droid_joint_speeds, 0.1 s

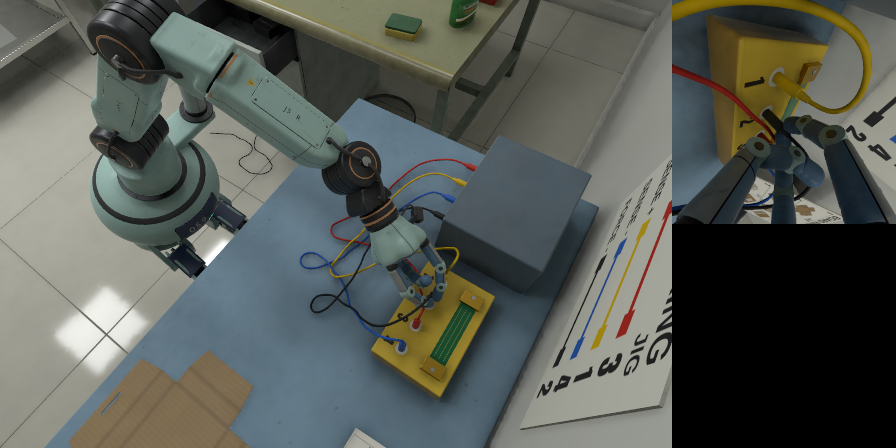R joints -13 17 97 -88 25 104, 682 45 73, 78 -24 -58, 55 -19 81, 14, tips 0 28 102, 8 3 146, -7 3 146. Torso joints 55. Base. Camera 723 -209 744, -33 37 -87, 81 58 -6

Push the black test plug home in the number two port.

[0.00, 0.00, 0.00, 0.00, 0.00, 0.00, 0.90, 0.000, 0.001, -0.010, 0.230, 0.148, 0.085, -0.221, 0.137, 0.082, 0.000, 0.000, 0.000, 0.00]
